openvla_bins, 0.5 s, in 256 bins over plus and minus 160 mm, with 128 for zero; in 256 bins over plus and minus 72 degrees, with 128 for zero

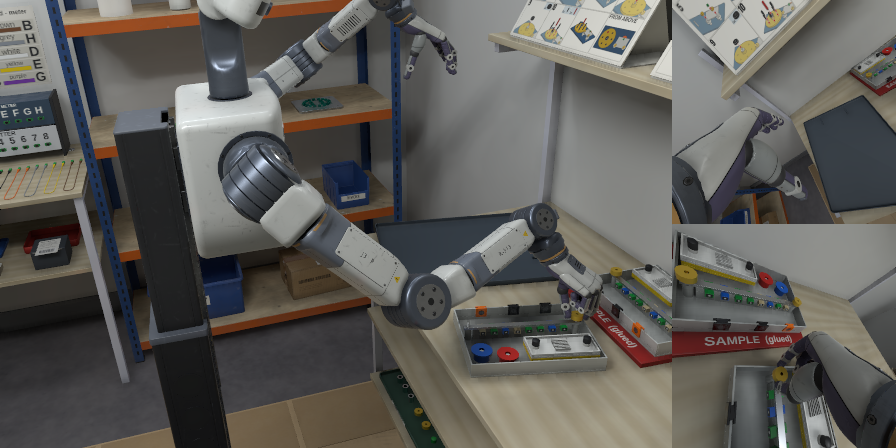R 498 184 1288, 5 89 45, 87 18 -45, 8, tips 10 31 124, 20 63 126, 7 45 70, -10 42 62, -22 41 56. L 229 -370 1518, 6 90 44, -97 15 -19, 96, tips 15 12 123, 21 -106 124, 4 -106 125, -13 -107 122, -28 -104 102. Base. Camera 814, -6 -90 -44

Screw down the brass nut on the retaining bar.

128 128 128 128 128 128 39 128 116 130 124 140 130 128 128 128 128 128 128 128 128 128 128 128 128 128 128 128 255 128 128 128 128 128 128 128 128 128 128 128 128 128 128 128 128 128 128
